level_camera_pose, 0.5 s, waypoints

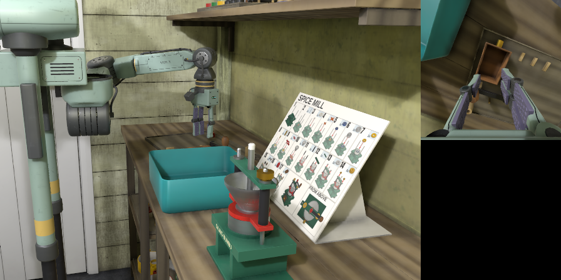R -17 340 1408, 0 100 -1, -72 0 69, 41. Base. Camera 448, 0 25 97, 100 -1 0
R496585602500600499428500569041 B500500500

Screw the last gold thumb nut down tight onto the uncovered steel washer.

R495593621500600500416500555042
